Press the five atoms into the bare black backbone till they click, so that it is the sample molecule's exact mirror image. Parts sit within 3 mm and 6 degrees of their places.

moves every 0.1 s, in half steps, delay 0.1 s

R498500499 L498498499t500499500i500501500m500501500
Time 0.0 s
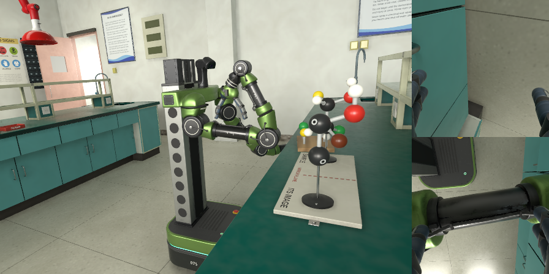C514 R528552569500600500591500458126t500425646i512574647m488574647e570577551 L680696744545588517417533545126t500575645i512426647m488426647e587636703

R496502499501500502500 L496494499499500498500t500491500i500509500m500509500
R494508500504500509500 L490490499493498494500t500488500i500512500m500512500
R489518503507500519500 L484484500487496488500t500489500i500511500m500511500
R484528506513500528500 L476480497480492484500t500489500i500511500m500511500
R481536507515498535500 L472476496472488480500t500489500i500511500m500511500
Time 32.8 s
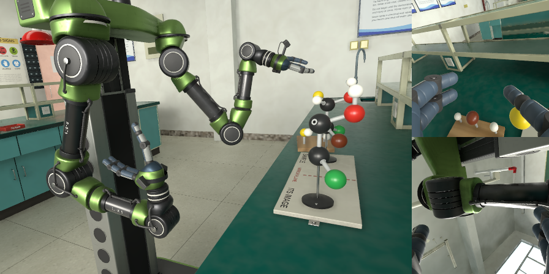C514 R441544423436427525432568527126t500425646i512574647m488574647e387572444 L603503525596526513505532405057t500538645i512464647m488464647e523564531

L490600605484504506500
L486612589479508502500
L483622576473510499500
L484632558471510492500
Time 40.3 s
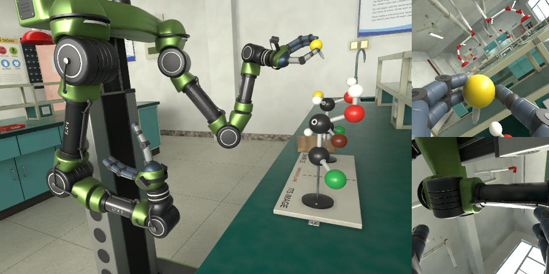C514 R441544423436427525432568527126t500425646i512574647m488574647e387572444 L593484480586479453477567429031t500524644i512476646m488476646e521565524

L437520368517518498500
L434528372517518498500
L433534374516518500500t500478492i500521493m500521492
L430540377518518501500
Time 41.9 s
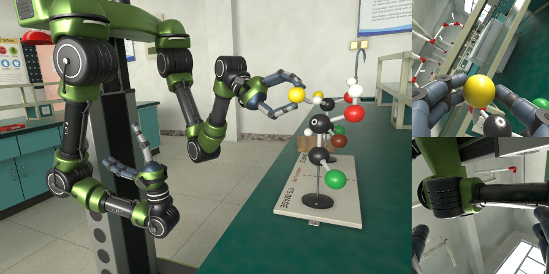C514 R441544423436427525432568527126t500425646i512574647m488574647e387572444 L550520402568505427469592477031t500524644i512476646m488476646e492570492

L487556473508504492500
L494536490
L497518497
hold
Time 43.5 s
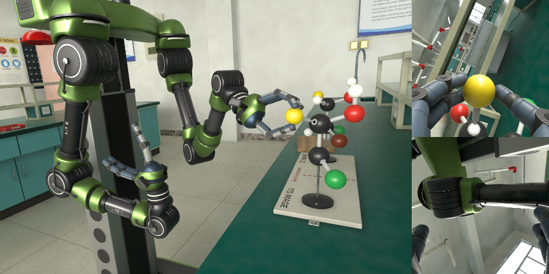C514 R441544423436427525432568527126t500425646i512574647m488574647e388572444 L549527399567506426472594482031t500524644i512476646m488476646e489572494

L515504514
L513504514
L511504511
L512502509
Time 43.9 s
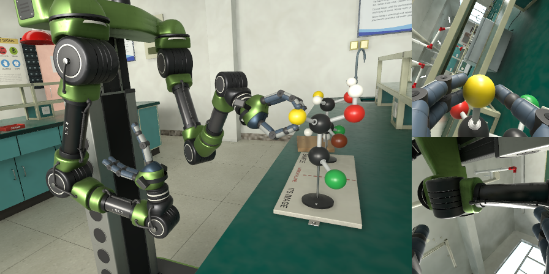C514 R441544423436427525432568527126t500425646i512574647m488574647e388572444 L551528401567505426471594481031t500524644i512476646m488476646e489572496

L512504509
L510502509500498500500
L508502508
hold
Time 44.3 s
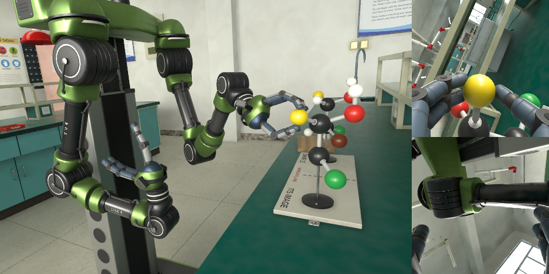C514 R440544422436427525432569527126t500425646i512574647m488574647e388572444 L552529402567505426471594481031t500524644i512476646m488476646e490572497

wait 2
L506502508
L510502509
L511504511
L515504512
L517506513
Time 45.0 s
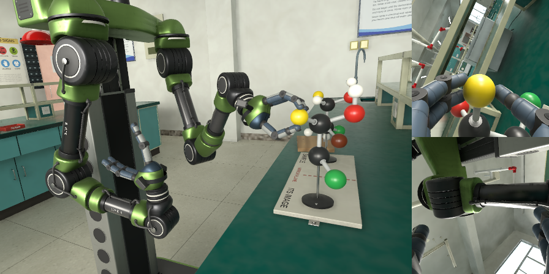C514 R440544422436427525432569527126t500425646i512574647m488574647e388572444 L553529402567505426471594481031t500524644i512476646m488476646e490572497

L517506513
L517506513
hold
L507502506
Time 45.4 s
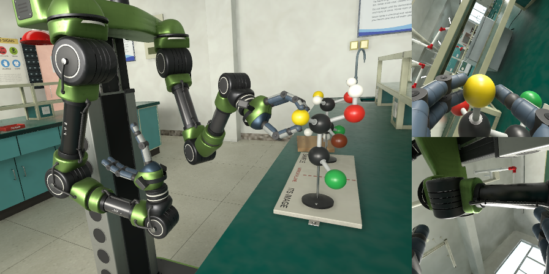C514 R440544422436427525432569527126t500425646i512574647m488574647e387572444 L554529403566505425471594481031t500524644i512476646m488476646e490573498

L503500505
L498498501
L496498501
L496498501
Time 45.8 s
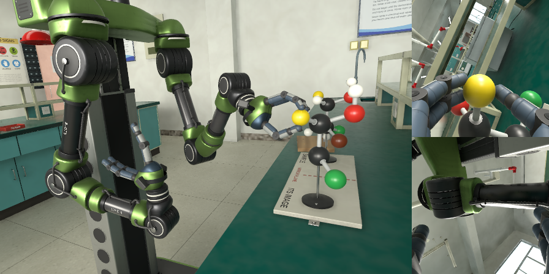C514 R441544423436427525432569527126t500425646i512574647m488574647e388572444 L554529403567505426471594481031t500524644i512476646m488476646e490572498

L496498501
hold
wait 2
Lt500483495i500516495m500516495
L499498502t500494499i500506499m500505499
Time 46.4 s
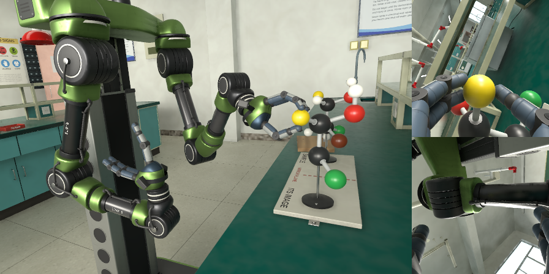C514 R441544423436427525432568527126t500425646i512574647m488574647e388572444 L554529403567505426471594481031t500524644i512477646m488476646e490572497

Lt500501500i500499500m500499500
L495498503t500502500i500498500m500498500
L483494508t500503500i500497500m500497500
L470492517t500503500i500496500m500496500
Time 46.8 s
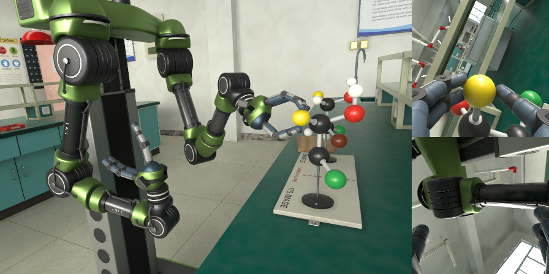C514 R441544423436427525432568527126t500425646i512574647m488574647e387572444 L553529402567505426471594481035t500527645i512475647m488474646e490572497

L469492529499502502500t500510500i500489500m500489500
L478496544499502504500m500491500
L504502568496506507500i500493500
L528508593494510513500
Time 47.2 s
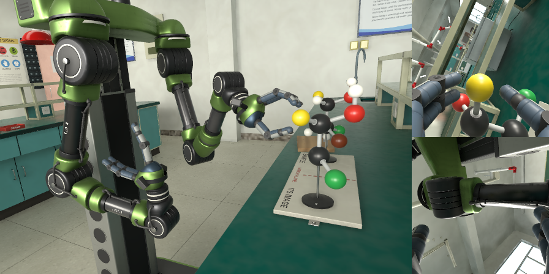C514 R441544423436427525432568527126t500425646i512574647m488574647e387572444 L549528406567506426470593481052t500535645i512467647m488466647e488574499

L540516617491514516500
L543518632489514518500
L535518643486514519500
L529516645486512519500t500504500i500495500m500496500
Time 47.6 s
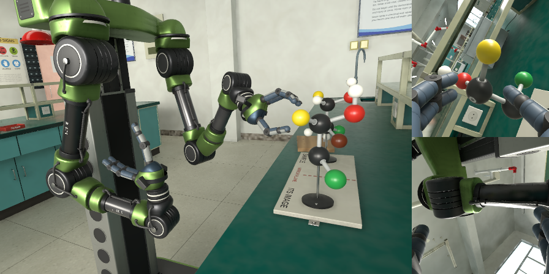C514 R441544423436427525432568527126t500425646i512574647m488574647e388572444 L554530422561508422462590479056t500537645i512464647m488464646e489576510

L522516647485508519500t500506500i500494500m500494500
L520516647485506519500
L518516646483502518500i500497500
L520514647481498518500
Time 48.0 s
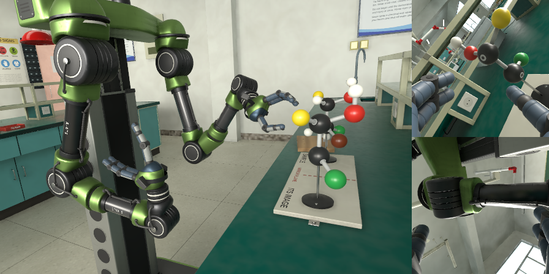C514 R441544423436427525432568527126t500425646i512574647m488574647e388572444 L559534448556507417450583474067t500543645i512459647m488459646e484579524

L524514646481494516500
L529512645479490515500
L534512642480486513500
L540512640478484513500
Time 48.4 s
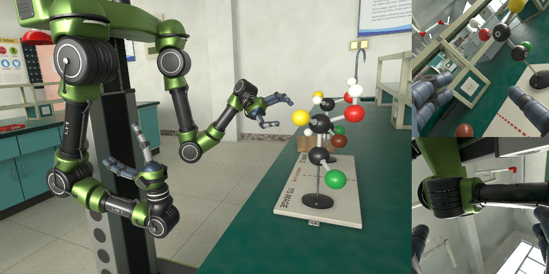C514 R441544423436427525432568527126t500425646i512574647m488574647e388572444 L563536472557504418444574464068t500543645i512458647m488458646e478580530

L547514637478482513500
L552516637478480511500
L558518634478480511500
L563518632479478509500
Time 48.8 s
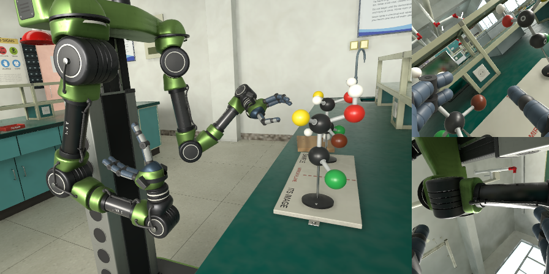C514 R441544423436427525432568527126t500425646i512574647m488574647e388572444 L570538494565498424443565450068t500543645i512458647m488458646e478580532

L570520629481478509500
L574524624481478509500
L579526619483480510500
L584530616483480510500
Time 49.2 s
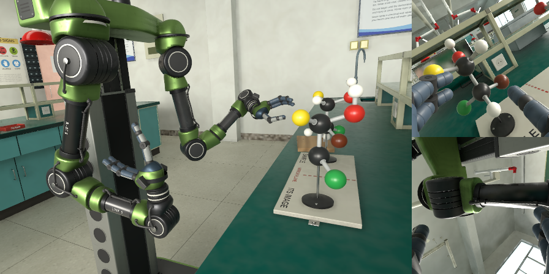C514 R441544423436427525432568527126t500425646i512574647m488574647e388572444 L581541515573493432446556437068t500543645i512458647m488458646e483580536

L590530610483480510500
L594534605484480512500
L598536597486480513500
L601540592488480515500
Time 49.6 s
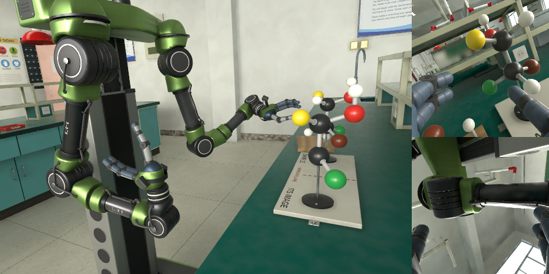C514 R441544423436427525432568527126t500425646i512574647m488574647e388572444 L596546533580492440450547427068t500543645i512458647m488458646e492577543

L605542585489478516500
L607544579491478516500
L600544567494480515500
L591542554496482513500
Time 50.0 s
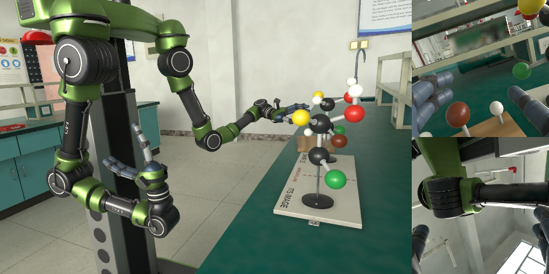C514 R441544423436427525432568527126t500425646i512574647m488574647e388572444 L613553547586495450455538419068t500543645i512458647m488458646e502573549

L571534536499484510500
L552526523500486508500
L530514510
hold
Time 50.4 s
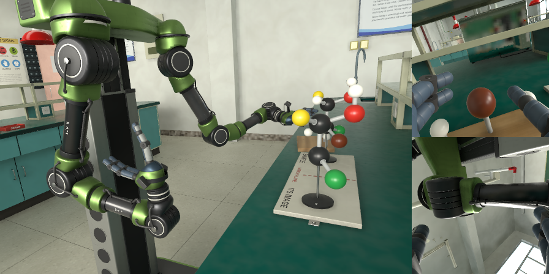C514 R441544423436427525432568527126t500425646i512574647m488574647e388572444 L625559554590499457460534415068t500543645i512458647m488458646e508570552

hold
L498498499
hold
hold
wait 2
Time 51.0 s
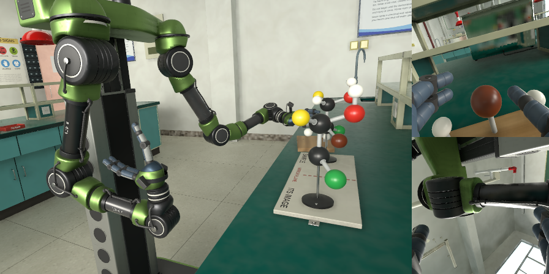C514 R441544423436427525432568527126t500425646i512574647m488574647e388572444 L627560554591500458461534415068t500543645i512458647m488458646e508570551

L497496497
hold
hold
L497498497
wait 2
L503506497
L510516492
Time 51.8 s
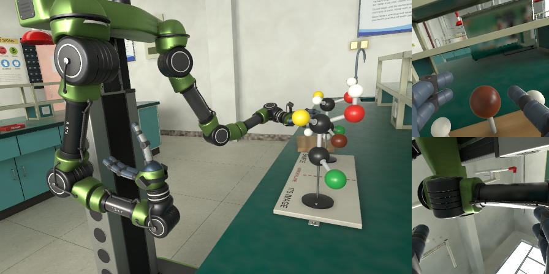C514 R441544423436427525432568527126t500425646i512574647m488574647e388572444 L626560554591500458461534415068t500543645i512458647m488458646e508570551

L517528490
L522536487501500498500
L522536487
L522532487t500495500i500504500m500504500
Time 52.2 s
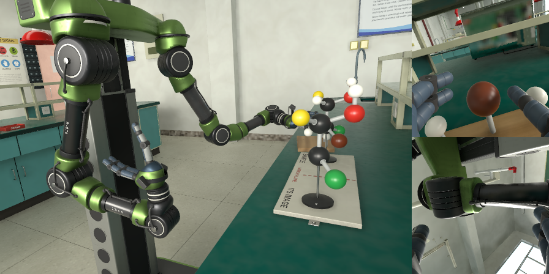C514 R441544423436427525432568527126t500425646i512574647m488574647e388572444 L629564552591500458461534415068t500543645i512458647m488458646e509569551

L518526488i500505500m500505500
L515522492t500495500i500505500m500505500
L508514494t500495500i500505500m500505500
L503506497t500495500i500505500m500505500
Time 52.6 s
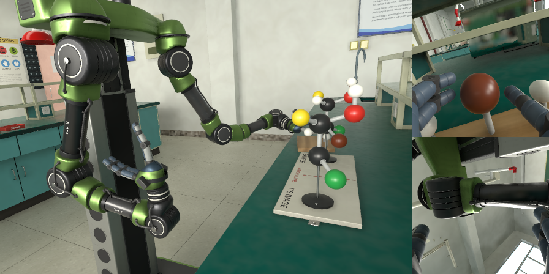C514 R441544423436427525432568527126t500425646i512574647m488574647e388572444 L633569551591499458461534415060t500539645i512462647m488462646e511568551

Lt500495500i500505500m500505500
Lt500495500i500505500m500505500
Lt500496500i500505500m500505500
Lt500499500i500505500m500505500
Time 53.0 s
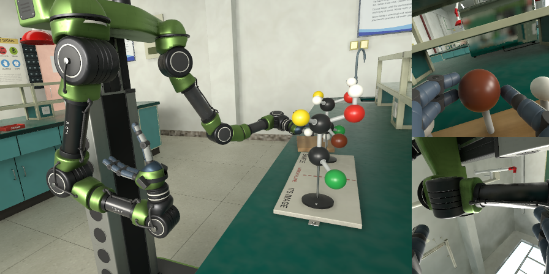C514 R441544423436427525432568527126t500425646i512574647m488574647e388572444 L633570550591500458461534415048t500533645i512468647m488468647e512568551

Lt500495499i500504499m500503499
L498496499t500485497i500510498m500510498
L498488499t500475492i500517495m500517495
L498476499t500474491i500520494m500519495
L498462499t500474491i500521494m500521494
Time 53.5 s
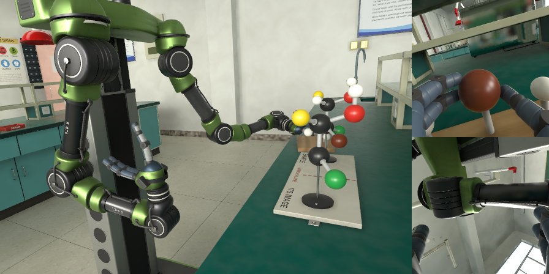C514 R441544423436427525432568527126t500425646i512574647m488574647e388572444 L633570550591500458461534415044t500531645i512469647m488469646e512568551

L496452499t500475492
L498448499i500522494
L498452499
L498466499
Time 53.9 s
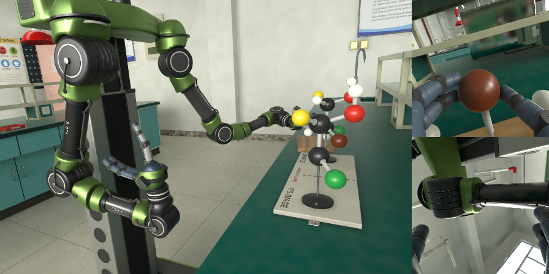C514 R441544423436427525432568527126t500425646i512574647m488574647e388572444 L633563550591500458461534415044t500530644i512469647m488469646e513568551

hold
L496492499
hold
hold
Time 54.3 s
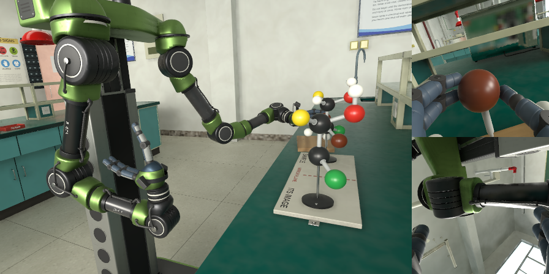C514 R441544423436427525432568527126t500425646i512574647m488574647e388572444 L633560550591500458461534415044t500530644i512469647m488469646e513568551

L484488498499504502500
L470478496498506506500
L447464490491506512500
L430454485483506516500
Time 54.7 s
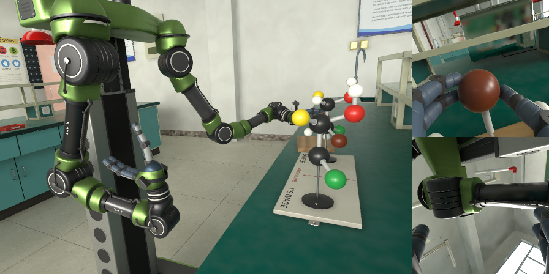C514 R441544423436427525432568527126t500425646i512574647m488574647e388572444 L630557550590502457458532415044t500530644i512469647m488469646e511568551

L411448476477504523500
L403446467472502526500
L398448455469502529500
L397450445467502530500
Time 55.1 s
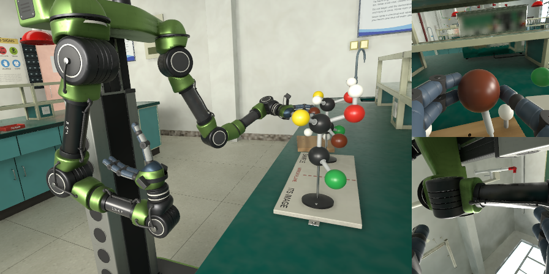C514 R441544423436427525432568527126t500425646i512574647m488574647e388572444 L616550545589508455454514412043t500530644i512469647m488469646e503573548

L396456434468504533500
L396460424468506535500
L398466412470508535500
L400472402469508537500
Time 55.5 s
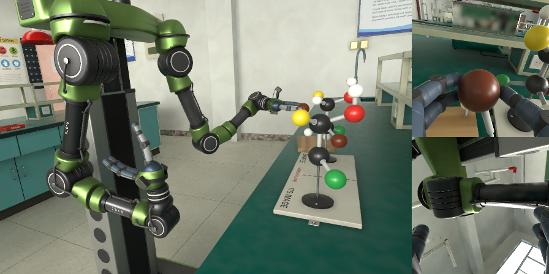C514 R441544423436427525432568527126t500425646i512574647m488574647e388572444 L599543534586516451452489413043t500530644i512469647m488469646e492577542

L407480394471508538500
L411486386472510540500
L418494382474510541500
L425500380476512541500
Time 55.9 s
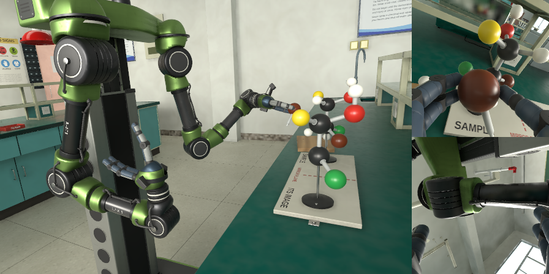C514 R441544423436427525432568527126t500425646i512574647m488574647e388572444 L587541518580525445453468417043t500530644i512469647m488469646e485579537

L434508376478512542500
L441516374478512542500
L448524372480512544500
L456532372480510544500
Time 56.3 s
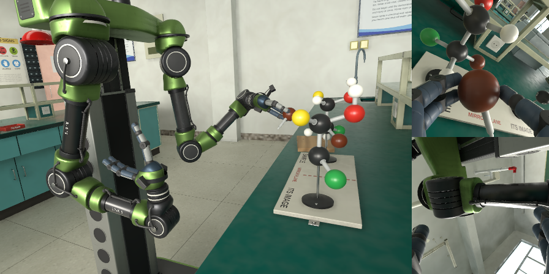C514 R441544423436427525432568527126t500425646i512574647m488574647e388572444 L576543498569535437459448425043t500530644i512469647m488469646e476581532

L467540373481510545500
L477550373483508545500
L490558377485504548500
L502564380485502548500
